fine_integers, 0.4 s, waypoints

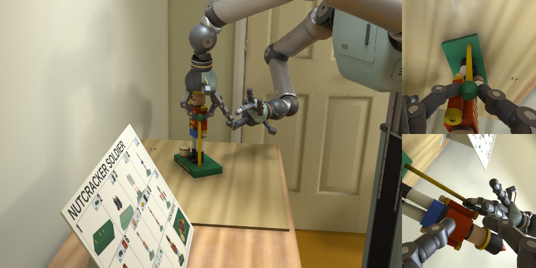R 458 -115 166, 83 55 8, -39 47 79, 33, tips 0 -26 145, 23 102 129, 0 24 147, -23 100 132. L 587 -54 198, -2 -18 -98, 99 -12 0, 17, tips 0 18 144, 23 -89 140, 0 -17 146, -23 -81 144. Base. Camera 907 1228 590, -23 -92 -32, -97 24 2
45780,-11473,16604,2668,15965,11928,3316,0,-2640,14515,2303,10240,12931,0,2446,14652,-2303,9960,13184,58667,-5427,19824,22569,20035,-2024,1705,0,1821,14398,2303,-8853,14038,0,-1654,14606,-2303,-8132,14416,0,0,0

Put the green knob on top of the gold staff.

45792,-11482,16609,2670,15963,11929,3341,0,-2664,14505,2303,10232,12940,0,2499,14655,-2303,10372,12777,58686,-5464,19645,22577,20038,-2022,1932,0,1925,14398,2303,-8931,13984,0,-1768,14610,-2303,-8124,14422,0,-6,-3
